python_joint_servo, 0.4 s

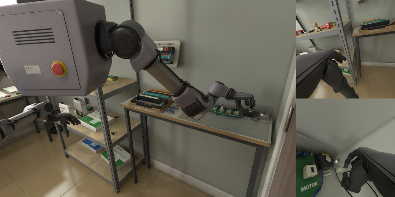R joints 12 39 59 -29 -67 74, 406 -763 62, -20 -48 -86, 27 -87 42, 2, tips 15 34 108, 22 57 110, 5 45 62, -12 43 56, -28 40 50. L joints -51 5 139 21 -44 7, 223 216 13, 9 -37 -92, -100 -7 -7, 96, tips 15 12 123, 26 -105 124, 5 -106 125, -16 -106 122, -40 -102 103. Torso joints 502. Base. Camera -498 -387 503, 91 19 -38, 18 -98 -7
right.servo_j([0.210, 0.676, 1.021, -0.497, -1.166, 1.290])
right.gripper.move(0.002)
right.move_thumb(0.015, 0.034, 0.108)
right.move_index(0.022, 0.057, 0.110)
right.move_middle(0.005, 0.045, 0.062)
right.move_ring(-0.012, 0.043, 0.056)
right.move_little(-0.028, 0.040, 0.050)
left.servo_j([-0.899, 0.093, 2.420, 0.358, -0.764, 0.125])
left.gripper.move(0.096)
left.move_thumb(0.015, 0.012, 0.123)
left.move_index(0.026, -0.105, 0.124)
left.move_middle(0.005, -0.106, 0.125)
left.move_ring(-0.016, -0.106, 0.122)
left.move_little(-0.040, -0.102, 0.103)
torso.move(0.502)
base.move(0.000, 0.000, 0.000)

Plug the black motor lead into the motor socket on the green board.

right.servo_j([0.263, 0.611, 0.969, -0.669, -1.100, 1.062])
right.gripper.move(0.000)
right.move_thumb(0.017, 0.042, 0.105)
right.move_index(0.021, 0.049, 0.105)
right.move_middle(0.005, 0.045, 0.063)
right.move_little(-0.028, 0.041, 0.050)
left.servo_j([-0.898, 0.094, 2.420, 0.359, -0.764, 0.126])
